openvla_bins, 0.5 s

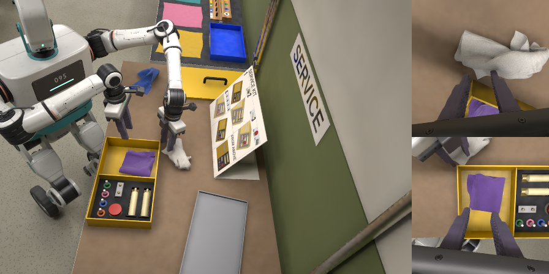R -291 -22 1200, 2 64 76, -14 76 -64, 41. L -163 30 1360, -21 66 72, 59 67 -45, 40. Base. Camera 1131, 13 -63 -77

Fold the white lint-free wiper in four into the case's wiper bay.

128 128 128 128 128 128 81 124 138 139 128 128 129 72 128 128 128
